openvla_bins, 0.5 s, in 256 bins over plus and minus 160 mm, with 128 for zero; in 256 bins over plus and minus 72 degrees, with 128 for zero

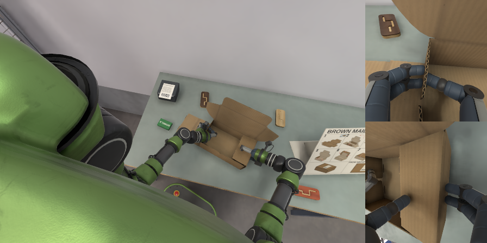R 332 163 883, -28 2 96, 82 53 23, 56, tips 0 -34 130, 12 39 138, -12 38 138. L 160 36 984, 47 -32 82, 83 47 -29, 0, tips 0 4 126, 12 -9 132, -12 -11 129. Base. Camera 926, 0 -46 -89

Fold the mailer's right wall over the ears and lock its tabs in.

134 136 145 112 150 124 92 128 129 128 128 124 126 128 124 126 128 128 128 128 128 128 0 128 128 128 128 128 128 128 128 128 128 128 128
